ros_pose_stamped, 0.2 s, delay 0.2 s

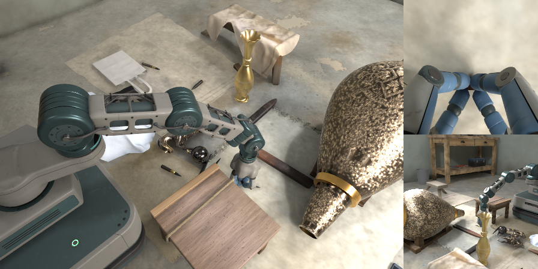R 647 -261 26, 0 0 -100, -22 -98 0, 13, tips 0 -14 156, 12 0 156, 0 17 156, -16 0 157. Camera 143 -580 1008, 43 47 -77, 74 -68 0
pose: {position: {x: 0.6466, y: -0.2605, z: 0.0259}, orientation: {x: 0.994, y: -0.108, z: -0.001, w: 0.001}}
gripper: {position: 0.0126}
thumb: {thumb_x: 0.0000, thumb_y: -0.0144, thumb_z: 0.1560}
index: {index_x: 0.0118, index_y: 0.0000, index_z: 0.1560}
middle: {middle_x: 0.0000, middle_y: 0.0172, middle_z: 0.1560}
ring: {ring_x: -0.0158, ring_y: 0.0000, ring_z: 0.1565}

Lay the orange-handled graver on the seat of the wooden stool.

pose: {position: {x: 0.6440, y: -0.2667, z: 0.1012}, orientation: {x: 0.995, y: -0.100, z: -0.002, w: 0.000}}
gripper: {position: 0.0000}
thumb: {thumb_x: 0.0000, thumb_y: 0.0001, thumb_z: 0.1481}
index: {index_x: -0.0108, index_y: 0.0000, index_z: 0.1415}
middle: {middle_x: 0.0000, middle_y: -0.0063, middle_z: 0.1424}
ring: {ring_x: 0.0092, ring_y: 0.0000, ring_z: 0.1415}
